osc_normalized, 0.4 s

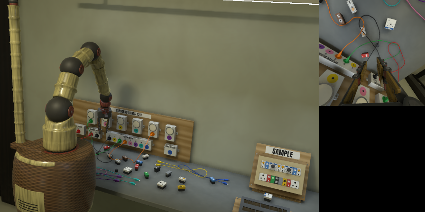R 681 141 182, 18 16 -97, -65 76 1, 33. Base. Camera -1093 -902 968, 91 32 -27, 35 -93 8

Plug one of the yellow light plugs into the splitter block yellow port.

[0.000, -0.684, -0.107, 0.003, 0.001, 0.786, 0.50, 0.000, 0.000, 0.000]
